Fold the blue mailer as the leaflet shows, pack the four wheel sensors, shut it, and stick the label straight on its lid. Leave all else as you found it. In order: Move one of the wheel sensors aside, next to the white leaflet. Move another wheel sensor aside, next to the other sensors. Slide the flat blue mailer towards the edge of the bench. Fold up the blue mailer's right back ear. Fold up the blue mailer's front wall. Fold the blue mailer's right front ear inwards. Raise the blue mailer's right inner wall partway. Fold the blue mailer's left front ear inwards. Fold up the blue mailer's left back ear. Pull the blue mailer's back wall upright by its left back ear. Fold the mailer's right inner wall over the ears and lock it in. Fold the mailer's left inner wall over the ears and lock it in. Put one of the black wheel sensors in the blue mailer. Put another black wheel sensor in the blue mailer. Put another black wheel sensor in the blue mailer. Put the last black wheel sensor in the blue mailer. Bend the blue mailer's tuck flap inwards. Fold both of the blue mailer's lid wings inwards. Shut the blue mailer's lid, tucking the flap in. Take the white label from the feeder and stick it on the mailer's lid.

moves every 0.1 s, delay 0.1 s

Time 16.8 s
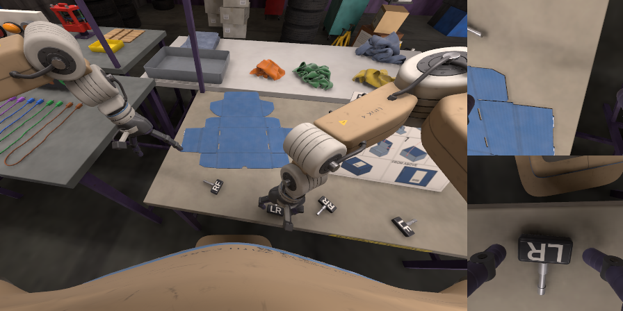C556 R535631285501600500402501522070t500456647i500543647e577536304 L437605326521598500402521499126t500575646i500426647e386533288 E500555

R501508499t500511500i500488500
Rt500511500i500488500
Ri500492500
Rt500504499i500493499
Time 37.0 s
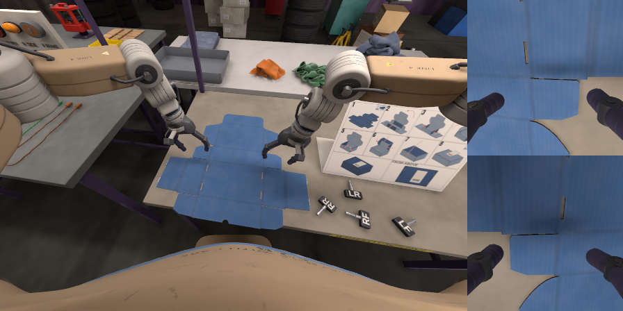C556 R539616325481598503403481514076t500453646i500546646e597533298 L463616337519598497403519514076t500547646i500454647e413532301 E500555

B492511481
B485520463
B480526453
L498498497500500500500 B480526454
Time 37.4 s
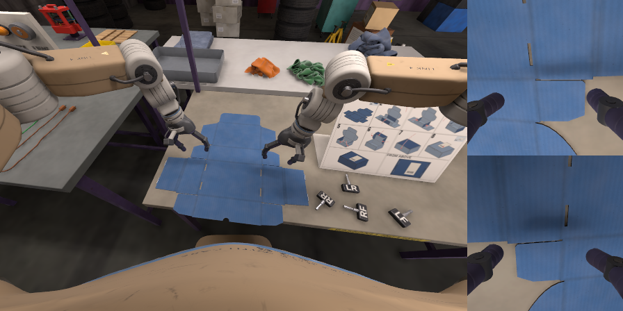C556 R539616324481598502403481514076t500453646i500546646e597532297 L462616336519598497403519514076t500547646i500454647e412532300 E500555

B486519467
L501500501 B494508485
hold
hold
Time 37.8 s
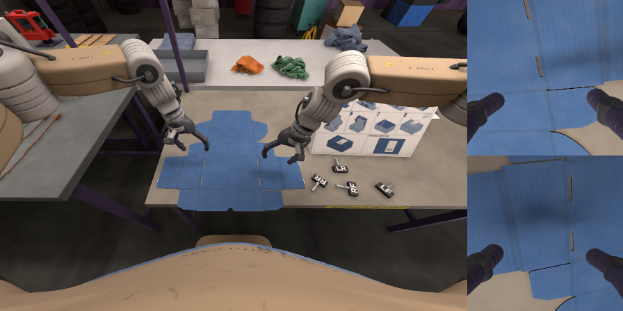C555 R539615326481598503403481514076t500453646i500546646e598533300 L463616337519598497403519514076t500547646i500454647e415533303 E500555

hold
hold
hold
hold
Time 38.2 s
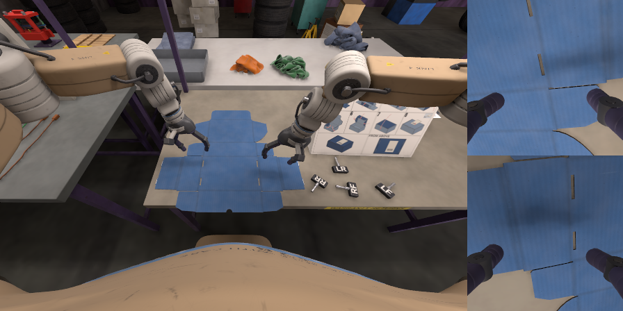C556 R539616325481598503403481514076t500453646i500546646e597533298 L463616336519598497403519514076t500547646i500454647e413532301 E500555

hold
hold
hold
hold
Lt500505501i500495501
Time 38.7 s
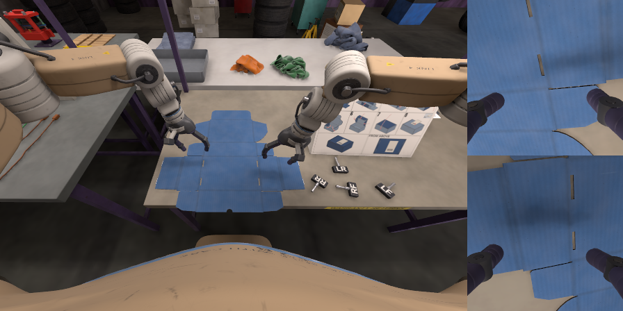C556 R539616325481598503403481514076t500453646i500546646e597533298 L463616336519598497403519514076t500547646i500454647e413532301 E500555

Lt500514502i500486502
Lt500522501i500477501
Lt500520499i500478499
Li500486498
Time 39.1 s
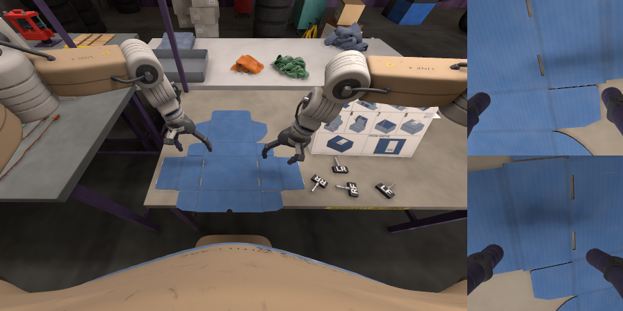C556 R539616325481598503403481514076t500453646i500546646e597533298 L463616336519598497403519514113t500565648i500436649e413532301 E500555

Lt500507498
hold
Lt500501500
hold
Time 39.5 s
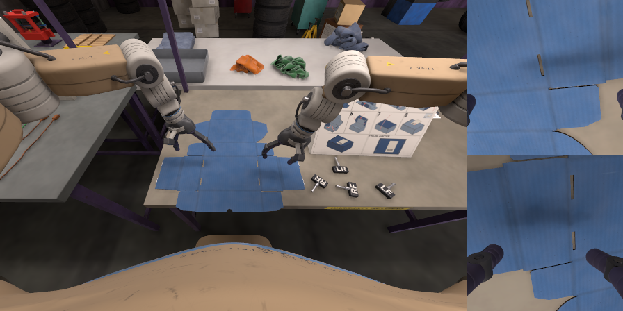C556 R539616325481598503403481514076t500453646i500546646e597533298 L463616336519598497403519514126t500575646i500427647e413532301 E500555

Rt500495501i500505501
Rt500489502i500514502
Rt500480501i500523501
Rt500477499i500522499
Rt500485498
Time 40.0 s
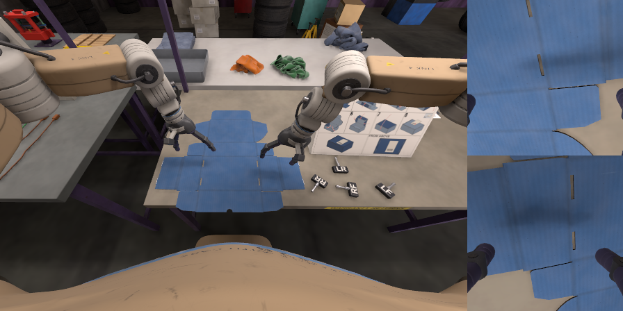C556 R539616325481598503403481514102t500441648i500560648e597533298 L463616336519598497403519514126t500574646i500427647e413532301 E500555

Rt500493499
hold
Ri500501500
R500499500t500507500i500493500 L503499498t500494500i500507500
